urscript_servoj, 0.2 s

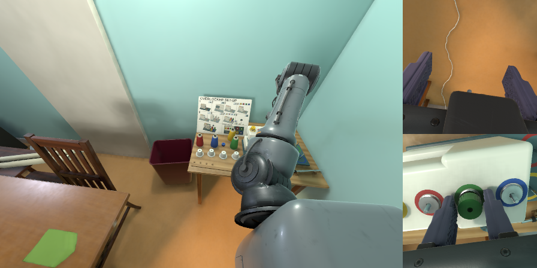R joints 43 128 -140 68 1 48 -27, -245 -782 201, 0 0 -100, -100 1 0, 36. L joints 15 -9 -29 82 -1 -99 32, 463 -7 9, 0 0 -100, 0 -100 0, 94. Torso joints 410. Base. Head -86 44. Camera 166 -82 798, 5 -72 -69, -100 -7 0
servoj([0.7440, 2.2264, -2.4455, 1.1932, 0.0141, 0.8444, -0.4654]) # right
rq_move(158) # right
servoj([0.2639, -0.1565, -0.5130, 1.4303, -0.0212, -1.7363, 0.5553]) # left
rq_move(0) # left
set_torso([0.410])
set_base([0.000, 0.000, 0.0000])
set_head([-1.5012, 0.7651])

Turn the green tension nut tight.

servoj([0.7310, 2.2123, -2.4765, 1.1932, 0.0886, 0.8390, -0.8714]) # right
servoj([0.2635, -0.1565, -0.5127, 1.4274, -0.0213, -1.7330, 0.5551]) # left
set_torso([0.411])
set_base([0.000, 0.000, 0.0002])
